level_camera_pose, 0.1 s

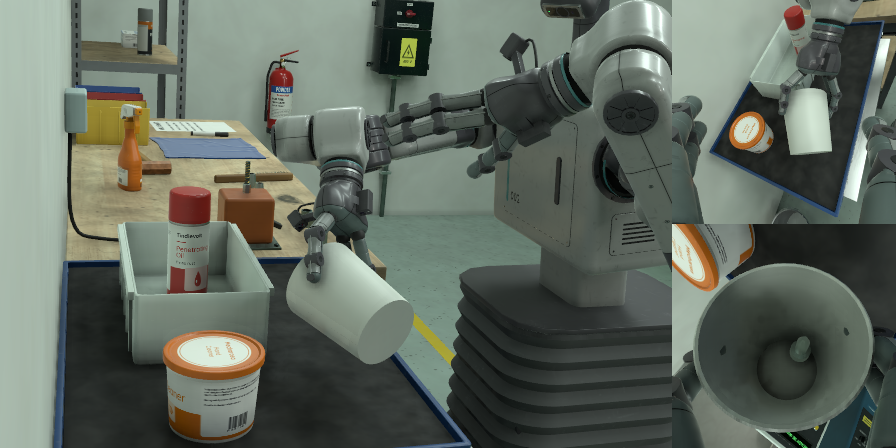R 31 375 1023, 2 72 -69, 54 58 62, 97, tips 0 -57 146, 12 56 147, -12 56 147. L 128 169 932, -67 55 50, 73 37 57, 126, tips 0 75 145, 12 -74 147, -12 -74 147. Camera 1467, 2 27 96, 100 -8 0
R508594506502572431554558562097t500500500i500500500m500500500 L532542483433555550573537557126t500500500i500500500m500500500

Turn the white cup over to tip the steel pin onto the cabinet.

R509598500505572431576542549082t500524500i500482501m500479500
